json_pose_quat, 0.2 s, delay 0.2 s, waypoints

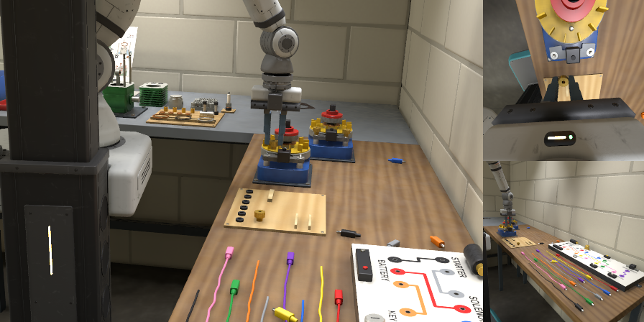R 217 -399 111, 0 0 -100, -13 -99 0, 20. Base. Camera -1195 -299 473, 96 -2 -28, -1 -100 4
{"arm": {"position": [0.217, -0.399, 0.111], "rotation": [0.000, 0.998, -0.066, -0.002], "gripper": 0.020}, "base": [0.000, 0.000, 0.000]}

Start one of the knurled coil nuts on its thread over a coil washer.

{"arm": {"position": [0.261, -0.388, 0.103], "rotation": [0.003, 0.998, -0.065, -0.001], "gripper": 0.000}}
